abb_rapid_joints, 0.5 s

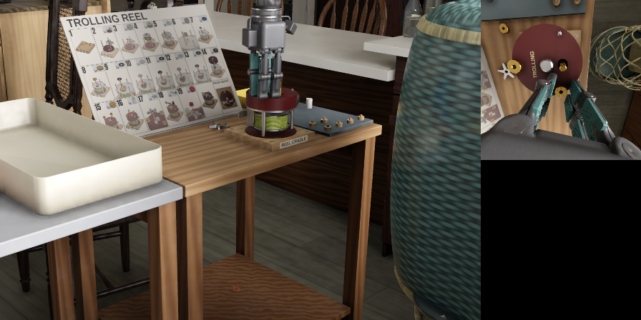R joints 165 -3 20 121 -4 -44 137, 572 -50 128, 1 0 -100, -92 40 -1, 27. Torso joints 439. Camera -363 1101 473, 62 -71 -33, -75 -66 1
MoveAbsJ [165.0,-2.5,19.9,121.0,-4.3,-43.9,136.8], vmax, fine, tool0;
g_MoveTo 26.8;
Set_torso [438.5];

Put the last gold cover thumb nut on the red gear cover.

MoveAbsJ [165.7,3.5,22.3,118.0,-11.3,-50.2,124.3], vmax, fine, tool0;
g_MoveTo 39.9;
